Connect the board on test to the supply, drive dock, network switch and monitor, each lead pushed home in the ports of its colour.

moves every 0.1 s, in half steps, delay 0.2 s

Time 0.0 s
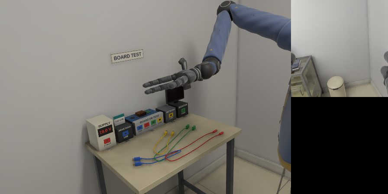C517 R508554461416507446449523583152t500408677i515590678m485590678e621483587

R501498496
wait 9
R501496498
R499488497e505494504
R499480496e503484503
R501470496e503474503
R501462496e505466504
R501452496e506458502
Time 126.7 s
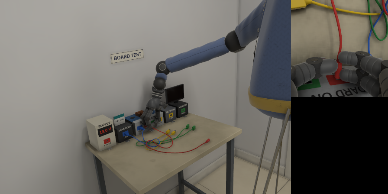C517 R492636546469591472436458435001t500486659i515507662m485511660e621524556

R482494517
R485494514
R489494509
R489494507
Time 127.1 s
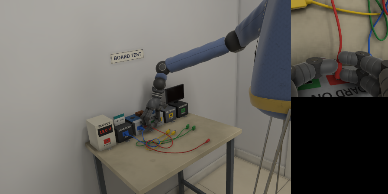C517 R492636546469591472437458435001t500486659i515507662m485511660e621524556

hold
hold
R493494502t500524482i500478485m500481488
R496496499t500513491i500491492m500491494
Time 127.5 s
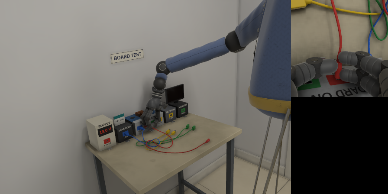C517 R492636546468591472436458435001t500486659i515507662m485511660e621524556

R497496497t500499497i500506497m500504499
Rt500493499i500512498m500508500
Rt500492501i500511499m500509501
Rt500493501
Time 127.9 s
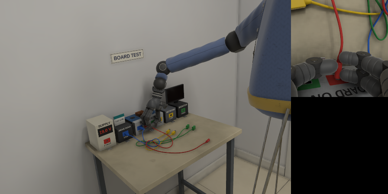C517 R492635546468591472436458435004t500485657i515512660m485513659e622524556

Rt500498500i500503500m500502500
R503496497500502500500
R504498493497508497500t500501500i500499500
R508498488495514496500
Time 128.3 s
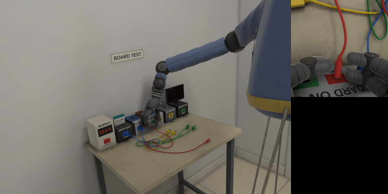C517 R491635546468591472437458435020t500478658i515520660m485520660e622524556

R507496485497510497500
R508496488
R505496491
hold
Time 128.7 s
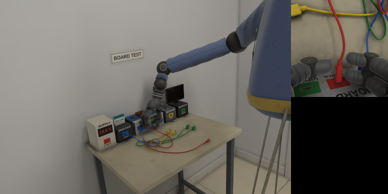C517 R493635544468591472432458441018t500479658i515520660m485520660e624525556

hold
hold
R499498497t500505500i500495500m500495500
hold
R499498496i500495500m500495500
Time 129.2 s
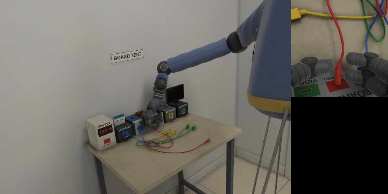C517 R493636544468591472432458441016t500480658i515518660m485519660e624525556

Rt500503500i500495500m500495500
Rt500503500i500495500m500495500
Rt500503500i500495500m500495500
Rt500499500i500495500m500501500
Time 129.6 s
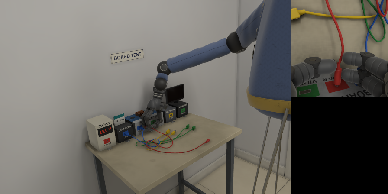C517 R493636544468591472432458441005t500485659i515512660m485513660e624525556

Ri500495500
Ri500494500
R503496499i500494499
Rt500503499i500498498m500497499
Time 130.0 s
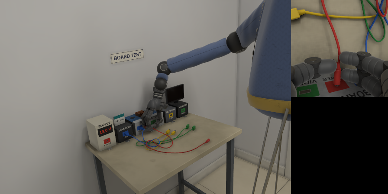C517 R493636544468591472432458441004t500484659i515508661m485513660e624525556

Rt500508496i500495496m500493497
R501496498t500511494i500492494m500491495
Rt500507496i500494496m500494497
Rt500504498i500496497m500496498
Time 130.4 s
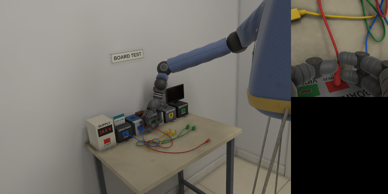C517 R493636544468591472432458441000t500487657i515506660m485512660e624525556

Rt500502500i500498499m500497499
hold
R497498501
R494498505
R491496508
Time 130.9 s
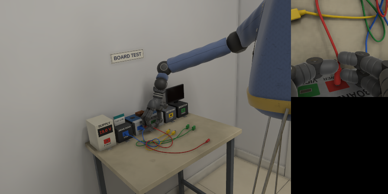C517 R493635544468591472432458441000t500487658i515506660m485512660e624525556

R491494510
R490494512
R488494513
R487492515
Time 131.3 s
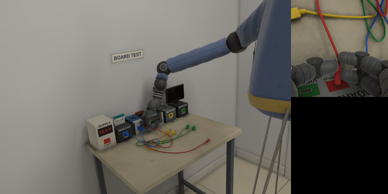C517 R493636544469591472431458441000t500487658i515506660m485512660e623525555

R484490516
R484490518
R481490519
hold
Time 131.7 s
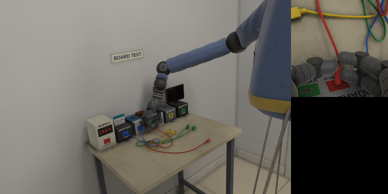C517 R493636544469591472431458441000t500486659i515506660m485512660e622525555

R483488520
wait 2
R483486520
R481484519
R481482519
R481480519501502503500
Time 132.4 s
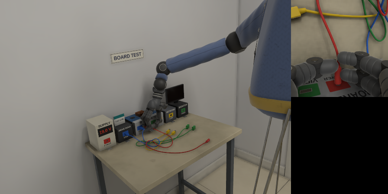C517 R493636544469591471431458441000t500486659i515506660m485512660e622525555

Rt500504498i500497499
Rt500504497m500497499
hold
hold
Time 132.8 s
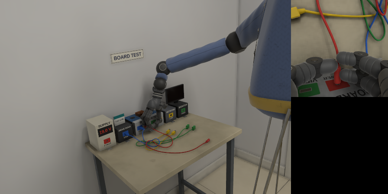C517 R493636544469591471431458442000t500486660i515503659m485511660e622525555

R491490508t500503497i500501500m500498499
R498496499t500499498i500508501m500503500
R501498498t500495499i500514501m500507500
Rt500493500i500515501m500508500
Rt500494500i500513501m500507500
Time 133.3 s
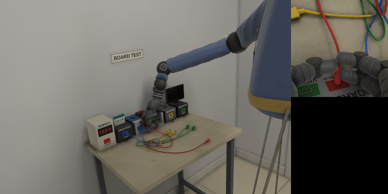C517 R493636544468591472431457441008t500483659i515511659m485515660e623525555

Rm500503501
Ri500502500m500501500
hold
hold
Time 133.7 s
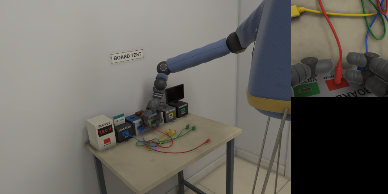C517 R493636544468591472431458441019t500479658i515521660m485520660e624525556

hold
R498498499502498501500t500501500
R495498503502496501500
R494498505502494501500
R494496505501494503500
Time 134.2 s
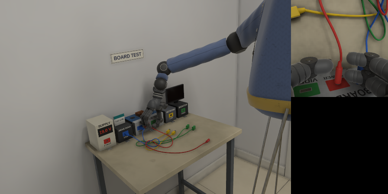C517 R493636545468591472432458440018t500479658i515520660m485519660e623525555

R497496503
hold
hold
hold
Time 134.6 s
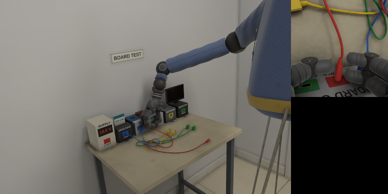C517 R492636546468590472434457438018t500479658i515520660m485519660e622525556

Rt500505500i500495500m500495500
hold
Ri500495500
Rt500503500i500495500m500495500
Rt500503500i500495500
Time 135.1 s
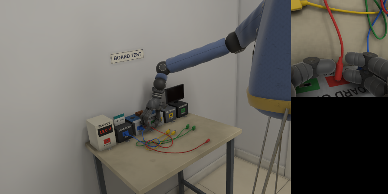C517 R492636546468590472434457438010t500484658i515516660m485515660e622525556

Rt500499500i500495500m500501500
Ri500495500m500501500
Ri500494500
Ri500494499
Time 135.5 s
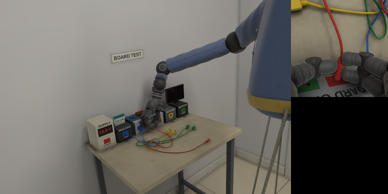C517 R492636546468590472434457438006t500484659i515512661m485514660e622525556

Ri500494499
Rt500503499i500497498m500498499
Rt500505498i500497497m500497499
hold
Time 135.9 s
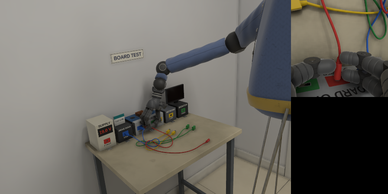C517 R492636546468590472434457438006t500483659i515509661m485514660e622525556

hold
Rt500504498i500495498m500498499
Rm500497499
Rt500505497i500494497
Rm500496498
Rt500506497i500493497
R501494498t500504498i500495497m500497499
Rt500503499i500496498m500498500
hold
R499496497i500495498m500498499
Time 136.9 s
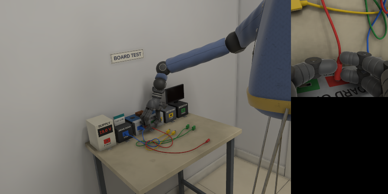C517 R492636546468590472434457438004t500485658i515510661m485512660e622525556

R496494499
R495494503
R494494505t500504498
R494494506
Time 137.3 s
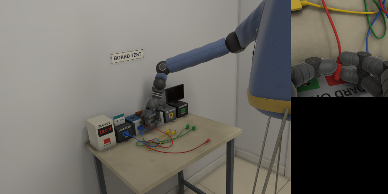C517 R491635546468590472434457438004t500484659i515510662m485512660e622525556

R492494506
R492494504
R492496504i500495497
R492494504t500504498m500498499
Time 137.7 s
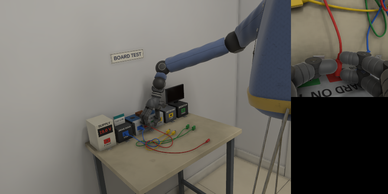C517 R491635547468590472434457438003t500485658i515509661m485512660e621524556

Rt500505498i500494497m500497499
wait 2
R496498499i500495496
R499500496t500500499i500502498m500502500
R501500496t500495499i500509498m500507500
Rt500493500i500511499m500509500
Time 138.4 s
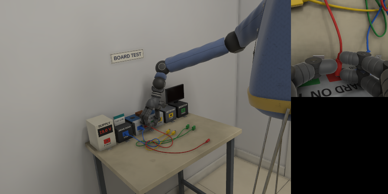C517 R491635547468590472434457438003t500485659i515509661m485512660e622525556

R499496496m500509501
Rm500507501
R503496490
R508498488
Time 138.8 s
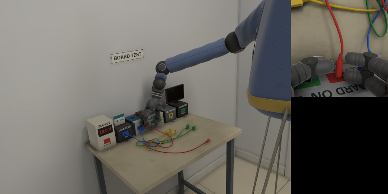C517 R491635547468590472434457438019t500479658i515520660m485520660e622525556

R509500486499504497500m500499500
R507502485499506497500m500498500
R504506487
R504506489500502500500
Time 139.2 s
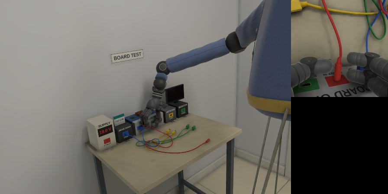C517 R492636545468590472433457440021t500478658i515521660m485522660e623525555

R500504492m500499500
R502500494
hold
hold
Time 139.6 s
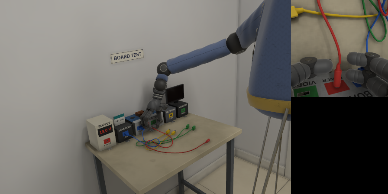C517 R492637543468590472432457441020t500478658i515521660m485521660e623526555

Rt500504500i500496500m500496500
Ri500495500m500495500
Rt500504500i500495500m500495500
Rt500503500i500495500m500495500
Rt500503500i500495500m500495500
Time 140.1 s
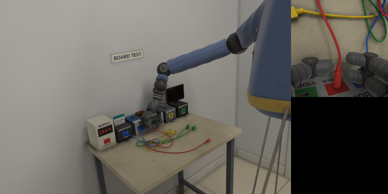C517 R493637543468590472432457441013t500481658i515517660m485517660e624526555

Rt500503500i500495500m500495500
Rt500504500i500495500m500501500
Rt500499500i500495500m500501500
Ri500495500
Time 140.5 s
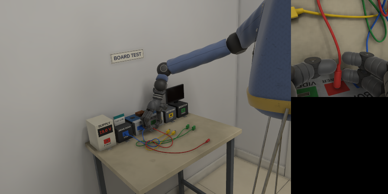C517 R493637543468590472432457441005t500484659i515511660m485513661e624526555

Ri500494500
Ri500494500
Rt500504499i500497498m500497499
Rt500510495i500494495m500492496
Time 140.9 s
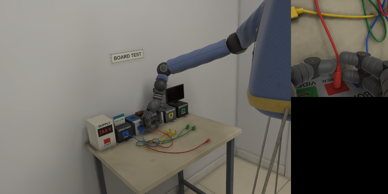C517 R492637543468590472432457441005t500483659i515507661m485514661e624526555

Rt500515492i500490493m500489494
Rm500490495
Rm500489495
Rt500512493
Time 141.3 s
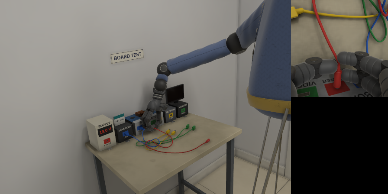C517 R493637543468590472432457441000t500487658i515505659m485512660e624526555

Rt500515491i500488493m500486493
R501494498t500522484i500482488m500480488
Rt500523483i500481487m500478487
R500494500t500522484
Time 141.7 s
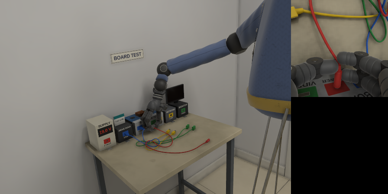C517 R493637543468590472432457440000t500488657i515503659m485512660e624526555

R497494503
R496494505
R494494506
R493494508500502500500
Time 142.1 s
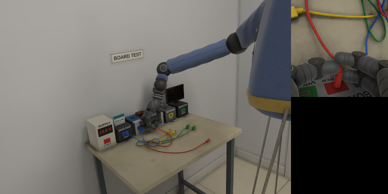C517 R492637543468590472432457440000t500490656i515501658m485513660e623526555

R492492512
R489492513
R489492513
R489492515
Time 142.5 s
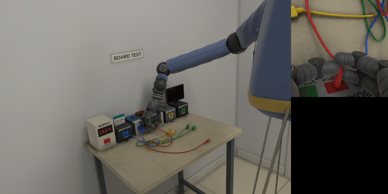C517 R492636544468591472432458441000t500490656i515501658m485513660e623526555

R489490515
hold
hold
hold
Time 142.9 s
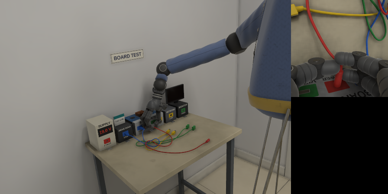C517 R492637544468591472432458441000t500490656i515501658m485513660e622526555

R494494505t500519487i500487491m500479488
R501496498t500506495i500500497m500491494
R501496496t500491501i500516502m500505499
Rt500485503i500522503m500510500
Rt500484503i500522503m500511500
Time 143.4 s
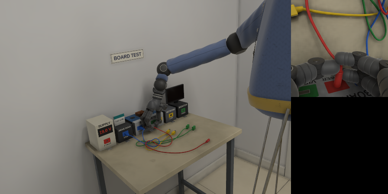C517 R492637544468591472432457441000t500488656i515505657m485514660e623526555

Rt500491502
R501496496t500498500i500504500m500503500
Rt500501500i500499500
Rm500499500
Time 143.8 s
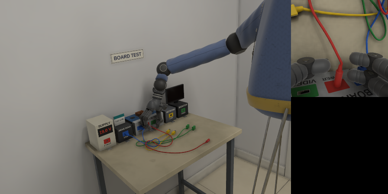C517 R492637544468590472431457441029t500474659i515526660m485524660e623526555

hold
R501496498t500502500i500497500m500497500
R505488497t500505498i500496498m500497499e498490506
R509480499t500502500i500498500m500498500
R513472498t500506497i500494498m500495498
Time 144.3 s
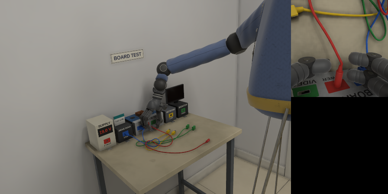C517 R493636544468590472431457441023t500477658i515522660m485522659e624525555

R514468496t500498501i500500501m500500501
R516462488501502498500t500498501
R523460480501504498500
R539460468499514496500
